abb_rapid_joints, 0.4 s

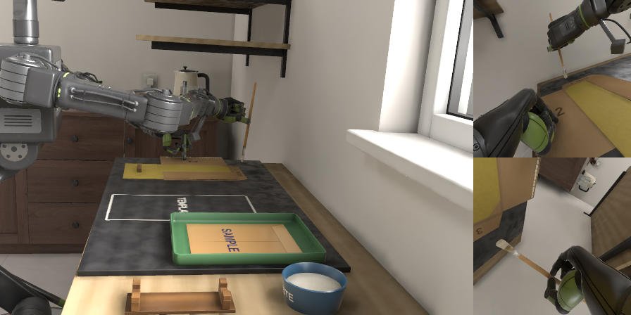R joints 80 13 -87 81 9 -39 -9, 676 71 169, 96 -13 -23, 12 99 -5, 0, tips 17 36 107, 19 53 108, 6 45 63, -11 43 56, -22 42 51. L joints 51 70 -77 120 9 -26 92, 483 195 23, 30 -45 -84, -93 7 -37, 0, tips 21 -44 80, 17 -48 125, 6 -44 74, -10 -40 66, -22 -39 60. Torso joints 320. Base. Camera 216 -1454 413, 26 94 -22, 97 -25 6
T_ROB_R: MoveAbsJ [79.6,13.1,-86.8,80.8,8.7,-38.8,-8.7], vmax, fine, tool0;
T_ROB_R: g_MoveTo 0.0;
T_ROB_R: Set_thumb [17.3,35.8,106.6];
T_ROB_R: Set_index [18.9,53.5,107.8];
T_ROB_R: Set_middle [6.4,45.1,63.0];
T_ROB_R: Set_ring [-10.5,43.0,55.9];
T_ROB_R: Set_little [-22.1,41.7,50.6];
T_ROB_L: MoveAbsJ [51.0,70.3,-77.2,120.3,8.8,-26.2,92.4], vmax, fine, tool0;
T_ROB_L: g_MoveTo 0.0;
T_ROB_L: Set_thumb [20.9,-43.8,80.3];
T_ROB_L: Set_index [17.2,-47.7,124.5];
T_ROB_L: Set_middle [5.8,-43.8,73.9];
T_ROB_L: Set_ring [-10.3,-40.4,66.1];
T_ROB_L: Set_little [-22.0,-38.6,59.7];
Set_torso [320.3];
Set_base [0.0,0.0,0.0];

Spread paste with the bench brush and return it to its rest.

T_ROB_R: MoveAbsJ [78.0,11.4,-87.0,78.2,7.2,-36.7,-8.6], vmax, fine, tool0;
T_ROB_R: g_MoveTo 0.1;
T_ROB_R: Set_thumb [17.8,51.7,98.6];
T_ROB_R: Set_index [23.9,35.4,91.6];
T_ROB_R: Set_middle [6.4,44.8,62.8];
T_ROB_R: Set_ring [-10.8,43.3,55.8];
T_ROB_R: Set_little [-21.7,41.7,50.6];
T_ROB_L: MoveAbsJ [50.8,70.0,-77.6,119.9,8.9,-26.4,92.2], vmax, fine, tool0;
T_ROB_L: Set_thumb [21.5,-44.7,80.5];
T_ROB_L: Set_index [16.9,-48.5,125.0];
T_ROB_L: Set_middle [6.1,-43.5,74.6];
T_ROB_L: Set_ring [-10.3,-40.4,66.0];
T_ROB_L: Set_little [-21.9,-38.1,60.4];
Set_base [0.1,0.0,0.0];
